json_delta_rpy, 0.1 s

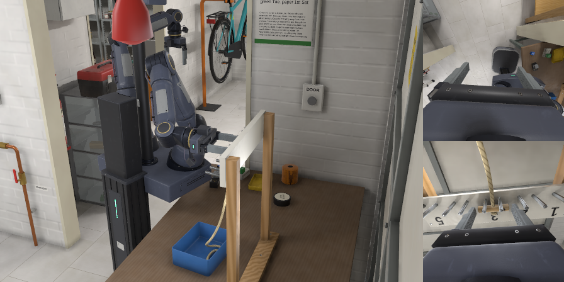R -202 -604 463, 32 -95 -2, 95 32 1, 81. L 423 250 492, 0 0 -100, 0 -100 0, 110. Base. Camera -1201 -1380 1012, 70 60 -39, 65 -76 -2

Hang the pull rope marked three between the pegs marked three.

{"right": {"position": {"x": -0.9, "y": 2.5, "z": 0.7}}}
